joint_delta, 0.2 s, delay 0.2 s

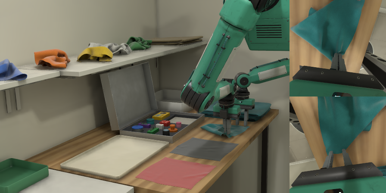R joints -25 41 -15 113 32 -74 -61, 283 -350 20, 0 5 -100, 100 -5 0, 30. L joints 30 -2 -90 84 30 -81 -3, 294 -173 28, 1 -10 -100, -100 2 -1, 2. Torso joints 842. Base. Camera -279 1518 585, 50 -84 -21, -87 -50 -4

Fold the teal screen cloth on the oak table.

R499502497504506502493500 L500500500500500501499498 B500500500
